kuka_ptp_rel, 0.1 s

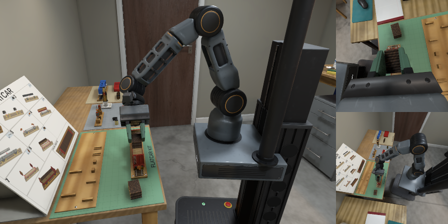R joints -14 16 120 61 62 51, 395 232 115, -18 75 -64, 97 23 0, 31. Torso joints 462. Base. Camera 274 815 477, 3 -91 -42, -100 -4 1

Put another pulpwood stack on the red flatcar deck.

PTP_REL {A1 0.13, A2 1.24, A3 0.23, A4 0.70, A5 -0.61, A6 -1.59}
GRIP(21.0)
